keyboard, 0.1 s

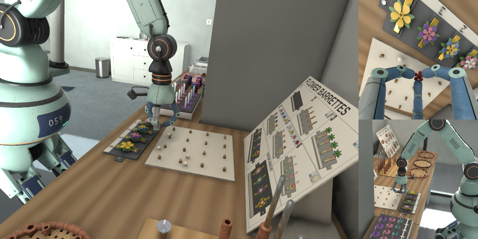R -37 320 646, 2 100 0, 20 0 98, 18, tips 0 -16 131, 15 8 132, -15 8 132. Base. Camera 383, 3 41 91, 100 -8 0

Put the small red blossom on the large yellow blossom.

> a20 f1 s15 x14
